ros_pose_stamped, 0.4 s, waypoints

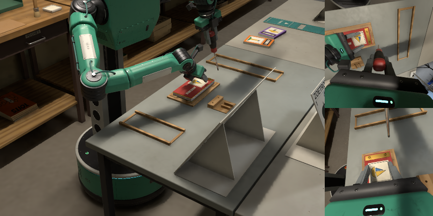R 500 39 55, -9 71 -70, 99 13 0, 54. L 518 91 226, 7 27 -96, 21 94 28, 28. Base. Camera 1470 -1242 897, -58 62 -53, 73 68 0
right_pose: {position: {x: 0.4997, y: 0.0394, z: 0.0546}, orientation: {x: -0.609, y: -0.693, z: -0.255, w: 0.291}}
right_gripper: {position: 0.0544}
left_pose: {position: {x: 0.5179, y: 0.0911, z: 0.2261}, orientation: {x: 0.111, y: 0.984, z: 0.142, w: 0.019}}
left_gripper: {position: 0.0284}
base: {forward: 0.0000, left: 0.0000, turn_left: 0.000}

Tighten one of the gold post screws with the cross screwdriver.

right_pose: {position: {x: 0.4996, y: 0.0394, z: 0.0546}, orientation: {x: -0.609, y: -0.693, z: -0.255, w: 0.291}}
left_pose: {position: {x: 0.5159, y: 0.0907, z: 0.2355}, orientation: {x: -0.263, y: 0.962, z: 0.071, w: -0.015}}
left_gripper: {position: 0.0000}
base: {forward: -0.0001, left: 0.0001, turn_left: 0.000}
